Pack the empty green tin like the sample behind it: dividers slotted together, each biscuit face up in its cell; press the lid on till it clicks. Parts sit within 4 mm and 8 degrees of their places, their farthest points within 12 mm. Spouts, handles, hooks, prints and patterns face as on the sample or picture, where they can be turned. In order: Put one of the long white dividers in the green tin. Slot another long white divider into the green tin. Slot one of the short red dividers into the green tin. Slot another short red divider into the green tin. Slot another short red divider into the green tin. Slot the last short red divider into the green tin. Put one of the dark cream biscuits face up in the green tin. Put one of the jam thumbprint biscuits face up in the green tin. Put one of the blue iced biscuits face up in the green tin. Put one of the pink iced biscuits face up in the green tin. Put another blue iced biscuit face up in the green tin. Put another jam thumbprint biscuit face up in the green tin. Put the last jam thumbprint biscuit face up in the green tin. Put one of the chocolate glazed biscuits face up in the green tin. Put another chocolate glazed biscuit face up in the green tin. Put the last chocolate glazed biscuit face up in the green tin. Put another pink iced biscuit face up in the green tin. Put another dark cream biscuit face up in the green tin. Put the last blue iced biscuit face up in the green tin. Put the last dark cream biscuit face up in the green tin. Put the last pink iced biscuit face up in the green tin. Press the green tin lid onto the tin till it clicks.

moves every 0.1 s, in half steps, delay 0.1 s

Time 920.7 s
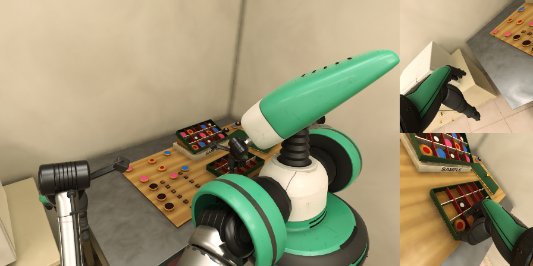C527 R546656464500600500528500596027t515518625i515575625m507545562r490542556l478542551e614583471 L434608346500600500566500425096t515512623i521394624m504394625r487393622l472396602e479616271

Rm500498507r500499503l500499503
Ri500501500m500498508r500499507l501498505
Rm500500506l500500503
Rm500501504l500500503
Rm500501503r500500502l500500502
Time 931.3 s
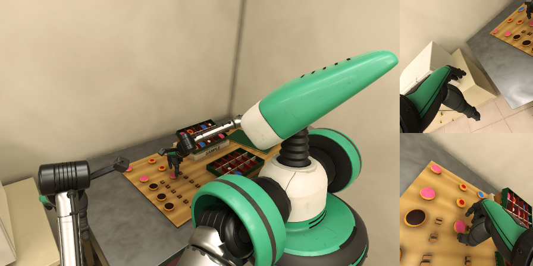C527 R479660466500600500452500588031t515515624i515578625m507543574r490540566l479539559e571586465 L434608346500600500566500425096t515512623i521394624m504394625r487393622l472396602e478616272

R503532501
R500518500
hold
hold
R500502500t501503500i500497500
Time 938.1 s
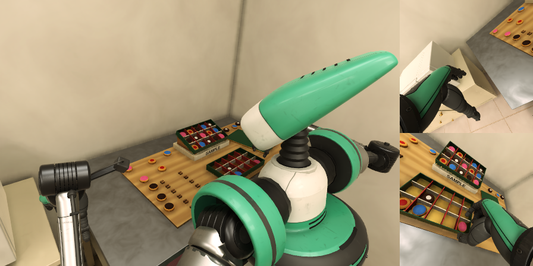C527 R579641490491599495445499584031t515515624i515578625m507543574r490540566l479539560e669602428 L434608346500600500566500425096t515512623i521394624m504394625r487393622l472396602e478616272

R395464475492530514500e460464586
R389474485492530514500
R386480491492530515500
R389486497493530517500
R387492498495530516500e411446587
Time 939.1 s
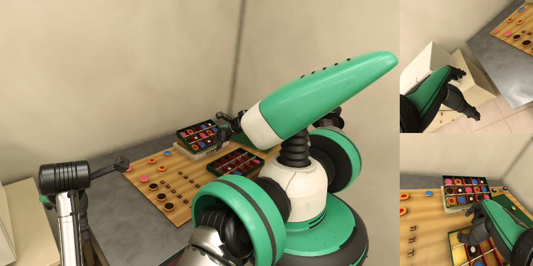C527 R522634488462593498493500600031t515515624i515578625m507543574r490540566l479539560e627580468 L434608346500600500566500425096t515512623i521394624m504394625r487393622l472396602e478616272

R390512516501530518500e380486527
R392518520501530518500e377496517
R392522523502530517500e377508508
R392526527503530519500e381516499
R396532531505530518500
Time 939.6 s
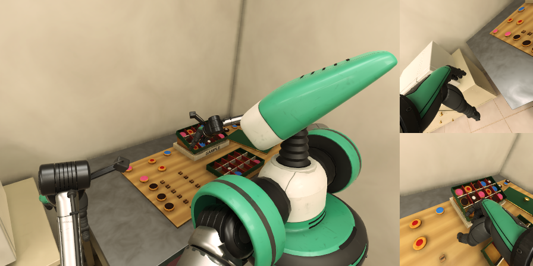C527 R494639494450586510519500598031t515515624i515578625m507543574r490540566l479539560e596580471 L434608346500600500566500425096t515512623i521394624m504394625r487393622l472396602e478616272

R402540537505530518500
R409548543504530516500
R423558551507530517500e402550467
R443572558507530517500e414556463
R467568557508526514500
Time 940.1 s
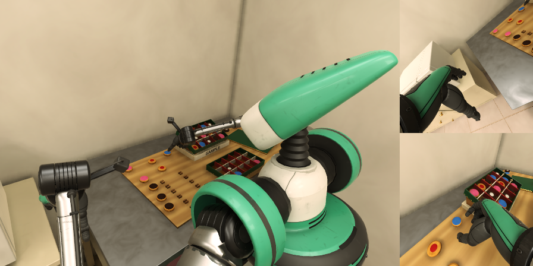C527 R472652506443578527543500590031t515515624i515578625m507543574r490540566l479539560e569592465 L434608346500600500566500425096t515512623i521394624m504394625r487393622l472396602e478616272

R488556545506520511500
R501534531506512506500
R504516516
hold
hold
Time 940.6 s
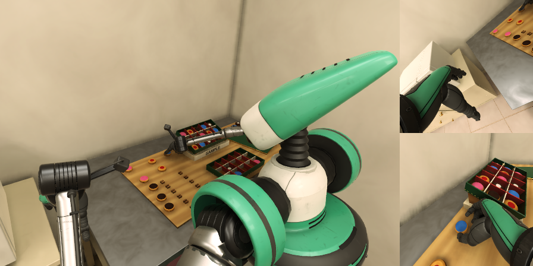C527 R470660512443574535551499586031t515515624i515578625m507543574r490540566l479539560e563598461 L434608346500600500566500425096t515512623i521394624m504394625r487393622l472396602e478616272

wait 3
R499512503497502499500
R496522505
R488528507498502501500e484532484
R484522509
R489516506
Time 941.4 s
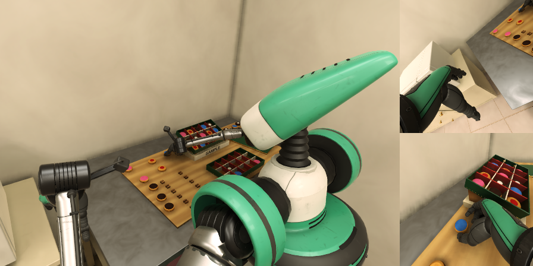C527 R469664513443574535552501585031t515515624i515578625m507543574r490540566l479539560e561603458 L434608346500600500566500425096t515512623i521394624m504394625r487393622l472396602e478616272

hold
hold
Rt500503500i500497500
Rt500509500i500492500
Rt500502500i500497500
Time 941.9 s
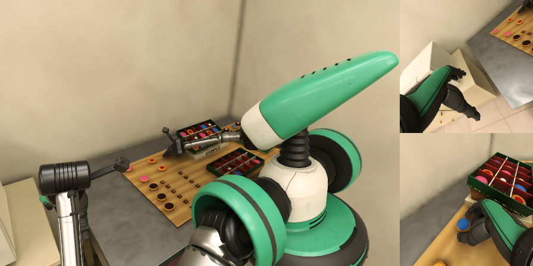C527 R468665514443574535553500585028t516517625i515578626m507543574r490540566l479539560e560604458 L434608346500600500566500425096t515512623i521394624m504394625r487393622l472396602e478616272

Rt499505499i500494499m500500499r500501499l500500499
Rt500509498i501490498m500500497r500500497l500500497
Rl501500497
Ri500493499m500500497r500500497
Rm500500497r500500497l501501497
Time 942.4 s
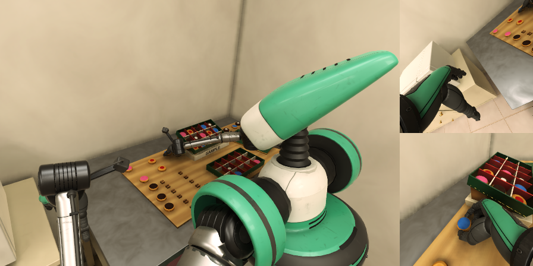C527 R468665514443574535553500585022t516521624i516573625m507544570r490540563l479539557e560604457 L434608346500600500566500425096t515512623i521394624m504394625r487393622l472396602e478616272

Rm500500497r500500497
Ri500493499m500500497r500500497l500500498
R502492499m500500497r500500497l500500498
R502476499
R498452501t500506499i501494499m500500497r500501498l500501498
R494436501500498500500t500504500i501497500m500501498l500501499
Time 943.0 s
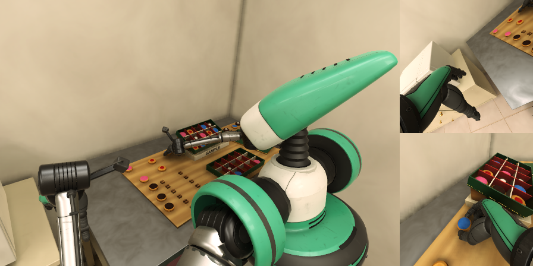C527 R468662514443574535553500585022t516522624i515573625m507544566r490540559l479540553e561602459 L434608346500600500566500425096t515512623i521394624m504394625r487393622l472396602e478616272

R498420501500496500500t500503500m500501500r499502500l500501500
R516406500499494498500i500497500m500500502r499501501l500500502e536446528
R544406501500492500500m500500503r500501502e566440542
R574422498500492500500
R599444498500492500500
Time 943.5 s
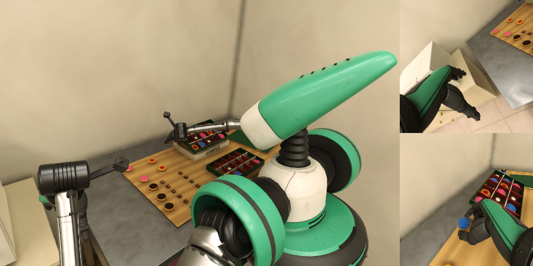C527 R472642514442574532549500587023t516521624i515573625m507544567r490542559l478540554e573590466 L434608346500600500566500424096t515512623i521394624m504394625r487393622l472396602e478616272

R610460497500492500500t500505499i501495499
R614474497500492500500t500506499i501494499m500500499r500500499l500500499e626478527
R614482497499492498500t500507499i501493499m500500498r500500498l500501499e627482515
R617490498499492498500t500508499i500492499m500500497l500501498e625492505
R619498497499492498500r499501498e627500495
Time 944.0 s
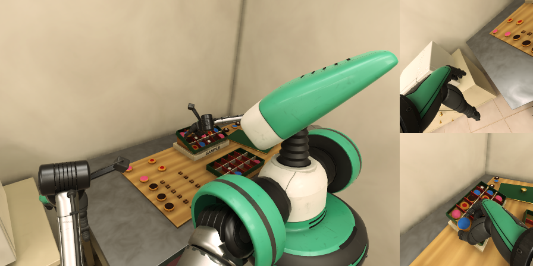C527 R497633513440574529543500590022t515521624i516573625m507544566r490542559l478541553e598585472 L434608346500600500566500425096t515512623i521394624m504394625r487393622l472396602e478616272

R619506497500492500500t501509499m500501498l500501498e626508484
R618512495500492500500r500501498e626510472
R614516497498492501500
R614522497497492499500t500507499
R613536498499492498500t500504499i501495499m500499501r500500501l501499501
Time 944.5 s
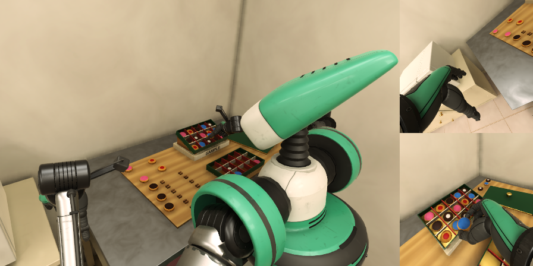C527 R529635512438574524537500593022t516522624i515573625m507545563r490543556l478542551e635588465 L434608346500600500566500424096t515512623i521394624m504394625r487393622l472396602e479616272

R608542498500492500500t500503499i501496499m500499502r500499502l501499502
R598556497500494500500t500504499m500499503r500499503l501499503
R585568497500494500500
R564572497500494500500
R540562499500494500500
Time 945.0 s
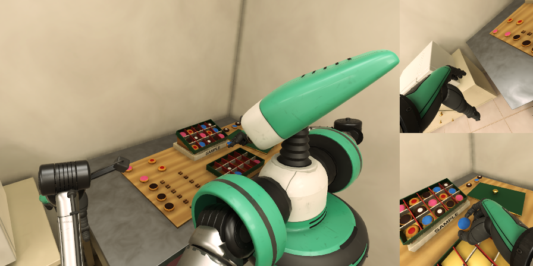C527 R553648511436574520531500595022t515521624i515573625m507544566r490542559l479541554e655593451 L434608346500600500566500425096t515512623i521394624m504394625r487393622l472396602e479616272

R519540501
R507518501m500500501r500499501
hold
hold
hold
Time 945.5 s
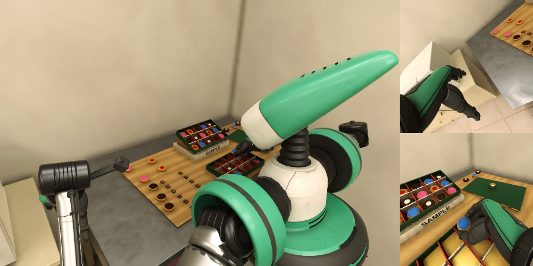C527 R557655510436574519529500596022t515521624i515573625m507544567r490541560l479541554e656593450 L434608346500600500566500425096t515512623i521394624m504394625r487393622l472396602e478616272

hold
R502502499
R503506496
R503510496
R501510497t500503500i500497500
R500506500t500501500i500499500
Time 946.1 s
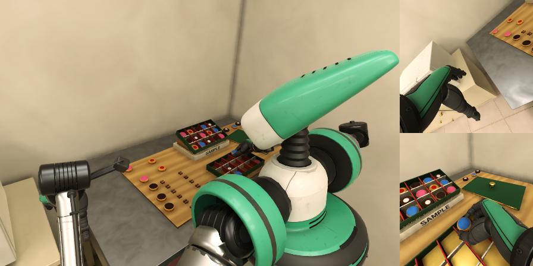C527 R557657510436574519529500596022t515521624i515573625m507544567r490541560l479541554e656593449 L434608346500600500566500425096t515512623i521394624m504394625r487393622l472396602e479616272

R500502500t500499500i500501500
Rt500499500i500501500
Rt500498500i500502500
Rt500498500i500502500
Rt500497500m500500501r500500501l500500501
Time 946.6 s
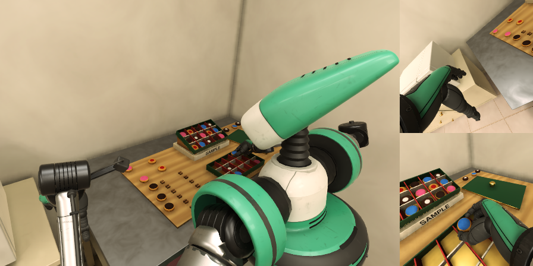C527 R557657510436574519529500596026t515519624i515576625m507544567r490541560l479541554e656593450 L434608346500600500566500425096t515512623i521394624m504394625r487393622l472396602e479616272

Rm500500504r500500502
Ri500501500m500499505r500499503l500500502
Rm500500504r500499503
Rm500500503r500499503l500500502
hold
Rr500500502l500500502
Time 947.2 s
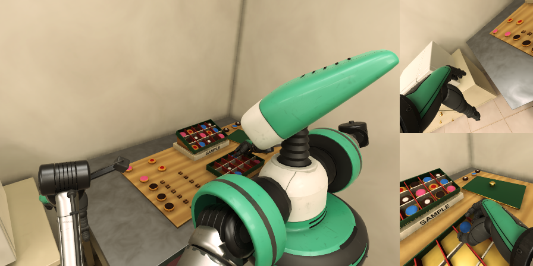C527 R557657510436574519529500596029t515517624i515577625m507544574r490540565l478541558e656593450 L434608346500600500566500425096t515512623i521394624m504394625r487393622l472396602e479616272

Rl501498503
R497488499499498498500t500498500i500502500
R489470497498496496500l500499501
R466452491498490492500
R432448480496482484500
R402452471497476477500
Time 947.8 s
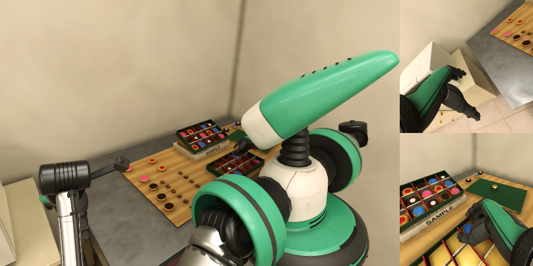C527 R551650508439578514523501597031t515515624i515579625m507544574r490540566l478539560e653592452 L434608346500600500566500425096t515512623i521394624m504394625r487393622l472396602e479616272

R388464465496474475500e418482567
R383476466498474476500e402476567
R383482466498474476500e388472561
R382488464500474475500e383472552
R382492464501474477500e379474541
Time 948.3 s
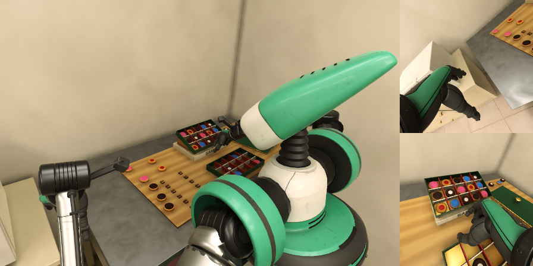C527 R523644499456590500500500600031t515515624i515579625m507544574r490540566l478539560e628587468 L434608346500600500566500425096t515512623i521394624m504394625r487393622l472396602e478616272

R382498464501474477500e375478529
R380498463504474477500e371480518
R381506462505474477500e367484506
R383510461505474477500e367490495
R383512461505474477500e370496482
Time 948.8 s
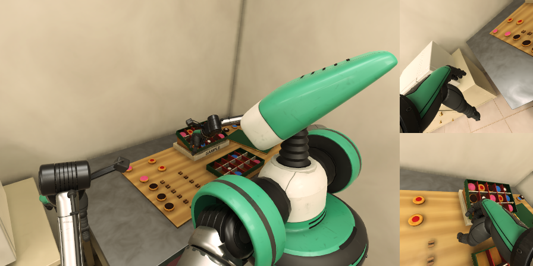C527 R494645490477597494477500597031t515515624i515579625m507544574r490540566l478539560e595582472 L434608346500600500566500425096t515512623i521394624m504394625r487393622l472396602e478616272

R383518461506474478500e370504470
R387528464509474479500e373512460
R392540465510474481500e375524450
R411548471509478484500
R442546481508482486500
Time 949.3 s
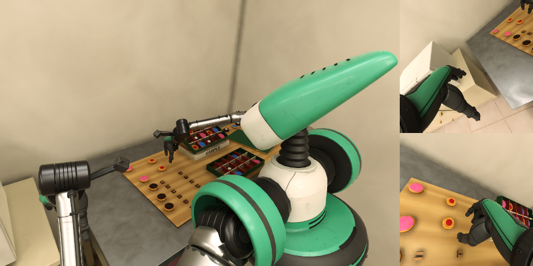C527 R467653481497600497456501590031t515515624i515579625m507544574r490540566l478539560e564586461 L434608346500600500566500425096t515512623i521394624m504394625r487393622l472396602e478616272

R473536492507490492500
R493518499504496498500
hold
hold
R500500500
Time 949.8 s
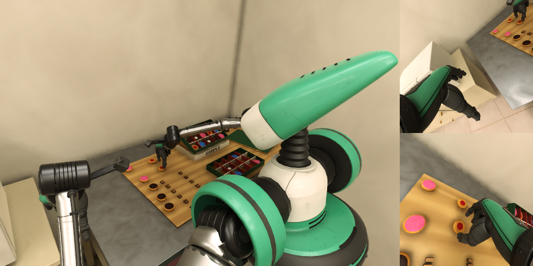C527 R464658480500600500452500588031t515515624i515579625m507544574r490540566l478539560e559589458 L434608346500600500566500424096t515512623i521394624m504394625r487393622l472396602e478616272

hold
hold
hold
R502512499
R504526498
R503534496
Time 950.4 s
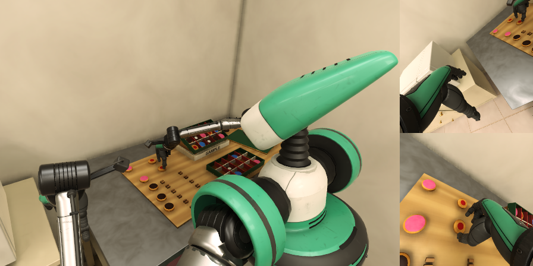C527 R464661480500600500452500588031t515515624i515579625m507544574r490540566l478539560e559590458 L434608346500600500566500425096t515512623i521394624m504394625r487393622l472396602e478616272

R502530499
R500520500
hold
R499500498500498500500
Rt500503500i500497500
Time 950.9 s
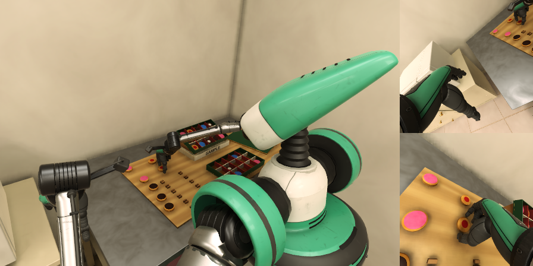C527 R464665480500600500452500588031t515515624i515579625m507544574r490540566l478539560e559593458 L434608346500600500566500425096t515512623i521394624m504394625r487393622l472396602e478616272

Rt500509500i500492500
Rt500502500i500497500
Rt501506499i501495499m500500499r500501499l501500499
Rt501510499i501492499m500500497r500500497l501500497
Rt501510499
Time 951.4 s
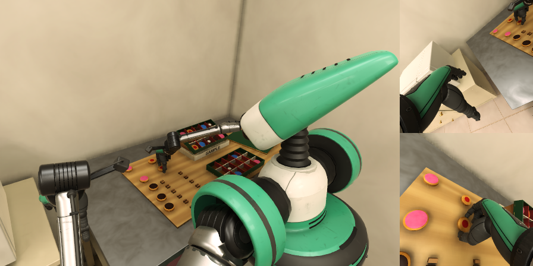C527 R464665479500600500452500587024t515519624i515573625m507544573r490540565l479539559e559593458 L434608346500600500566500425096t515512623i521394624m504394625r487393622l472396602e478616272

Rm500500497r500500497l501500497
Rt501510499i501492499m500500497r500500497l501500497
Rt500507499i500495499m500500497
Rt500506499i500496499m500500497r499500497l500501498
R501492502t500505499m500500497r499501498
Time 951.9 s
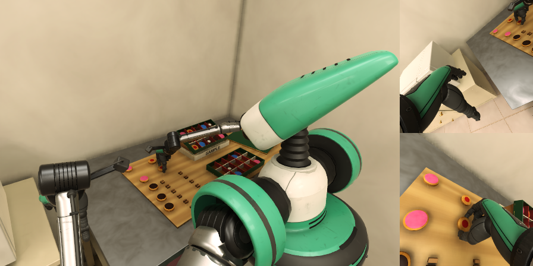C527 R464665479500600500452500587023t515521625i515573625m507544568r491540560l479539554e559593458 L434608346500600500566500425096t515512623i521394624m504394625r487393622l472396602e478616272

R500474500m500500499l499501500
R507456501500504500500r500502500e510470506
R520446503500508500500m500500501r500501501
R546448509500516500500
R577458515500524500500
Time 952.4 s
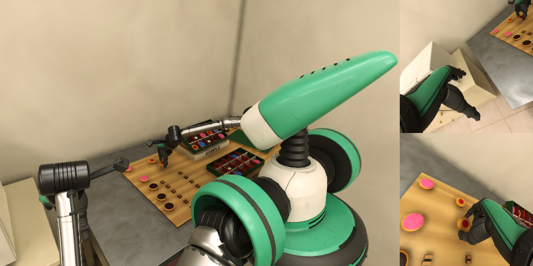C527 R468655480500600500456500590023t515521624i515573625m507544567r490541560l478540554e563586461 L434608346500600500566500425096t515512623i521394624m504394625r487393622l472396602e478616272

R600472521500530500500e570468537
R610482522500534500500t500506499i501494499e575472534
R613488520499534498500t500507499r500501499e575480530
R613492520499534498500t500508499i501493499m500500499r500501498l501500499e578488526
R613496523499534498500i501492499m500501498l501501498e578492521
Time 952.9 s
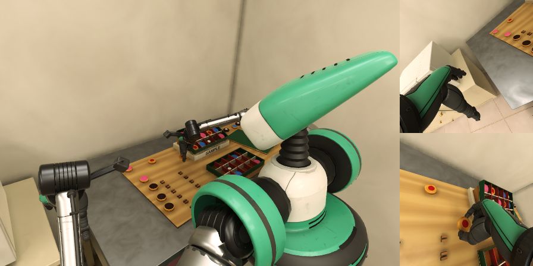C527 R494650485499600500483499598022t515521624i515573625m507544567r490542559l478540554e582580469 L434608346500600500566500425096t515512623i521394624m504394625r487393622l472396602e478616272

R613498523499534498500t501509499i501491499m500500497r500501498e579490516
R614502522499534498500m500500497r500501498l500501498e577498513
R614504522499534498500m500501498e580500509
R613512523499534498500e578506505
R608514523499534498500e573508501
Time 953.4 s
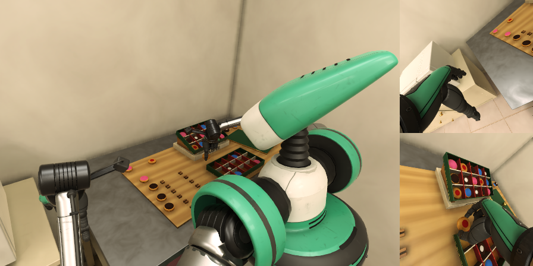C527 R522650490499600500512500599023t515521625i515573625m507545563r490543557l478542551e602580472 L434608346500600500566500424096t515512623i521394624m504394625r487393622l472396602e478616272

R594520517499528498500e565510499
R568524511499522498500e545510498
R538518507499514498500
Rt500506499i500494499
R503502501t500504499i500496499m500499502r500499501l500499501
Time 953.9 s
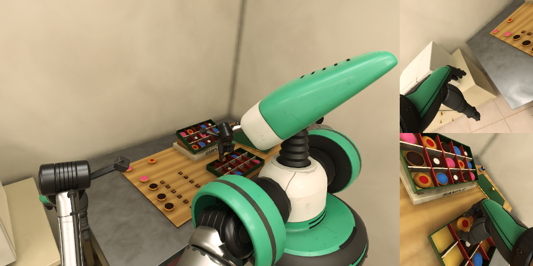C527 R537655493500600500528500596023t515521625i515573625m507545563r490543557l478542551e612582472 L434608346500600500566500425096t515512623i521394624m504394625r487393622l472396602e478616272

Rm500499503r500499502l500499502
Rm500499503r500499503
Rm500500502l501499502
hold
hold
R500506496
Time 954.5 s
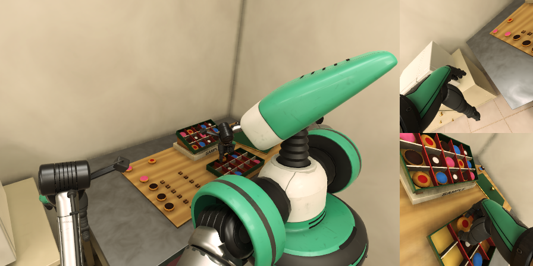C527 R537655493500600500528500596023t515521624i515573625m507544567r490542560l479540554e612582472 L434608346500600500566500425096t515512623i521394624m504394625r487393622l472396602e478616272

R499512494t500503500i500497500m500500501
R500512496t500501500i500499500
Rt500499500i500501500m500500499
Rt500499500i500501500m500500499
Rt500498500i500502500
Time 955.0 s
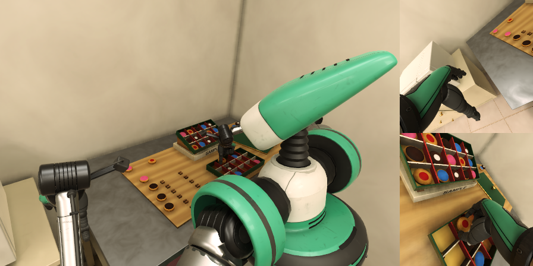C527 R537657492500600500528500596025t514520625i515574625m507544567r490542560l479540554e611583472 L434608346500600500566500425096t515512623i521394624m504394625r487393622l472396602e478616272

Rt500497500i500502500
Ri500502500m500500501r500500501
Rm500499504r500499503l500500502
Rm500499505r500498503l500500503
Rm500500505r500498503
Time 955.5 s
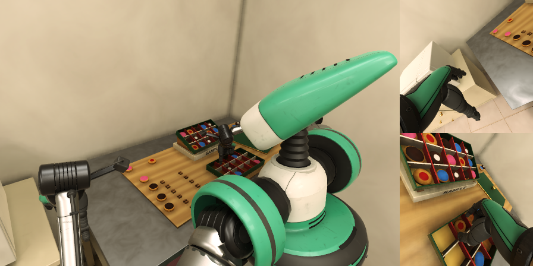C527 R537657492500600500528500596028t514517625i515576625m507544569r490541562l479540555e611583472 L434608346500600500566500425096t515512623i521394624m504394625r487393622l472396602e478616272

Rm500500504r500500502l500500502
Rr500500502l500500502
hold
Rr500500502
R497488499501498502500t500498500i500502500l500499501
R490468499501496502500
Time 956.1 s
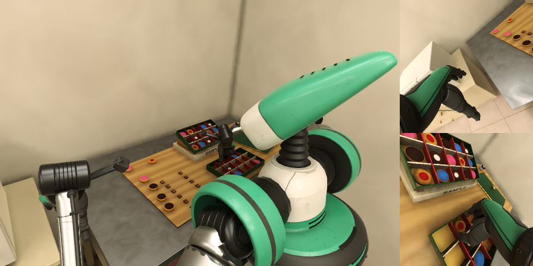C527 R537657492500600500528500596029t514517625i515577625m507543574r491540566l479540559e612582472 L434608346500600500566500425096t515512623i521394624m504394625r487393622l472396602e478616272

R466452500503492505500
R432450501503488510500t501499500
R401456502502482512500t501500500e444482501
R387468502501480515500e431482499
R384478504503480514500
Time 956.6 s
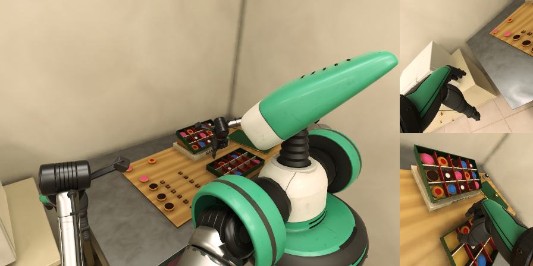C527 R522646493493600501518500598031t515515625i515578625m507543574r491540566l478539560e602578472 L434608346500600500566500425096t515512623i521394624m504394625r487393622l472396602e478616272

R384488504501480515500
R381496503501480515500
R381500503502480517500
R381506503502482517500e428516485
R382510505500482516500e425518479
